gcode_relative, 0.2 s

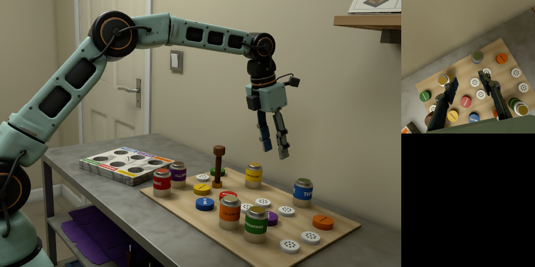R 689 -124 172, 29 -8 -95, -23 -97 1, 61. Base. Camera -78 -723 450, 62 74 -25, 77 -63 5

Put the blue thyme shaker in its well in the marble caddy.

G91 G1 X29.1 Y-33.3 Z-13.4 A0.4 B-1.3 C-1.0 S60.6
